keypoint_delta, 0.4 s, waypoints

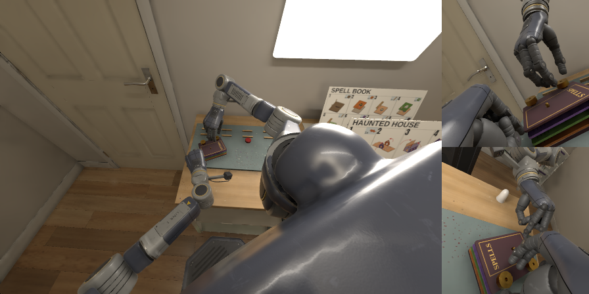R -23 542 500, 0 100 0, -48 0 -88, 37, tips 15 21 125, 23 74 126, 6 74 126, -10 40 66, -21 39 60. L -95 573 397, -8 76 65, 30 64 -71, 0, tips 21 -44 80, 18 -46 124, 6 -43 74, -10 -40 66, -22 -39 60. Base. Head -41 52. Camera 627, 0 79 62, 100 0 0

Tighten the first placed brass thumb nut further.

R503511501503500504499500496t500499500i500499500m500501500r500500500l500500500 L499500502501503497498497503t500500500i500498501m500500500r500500500l500500501 B500500500 E500500
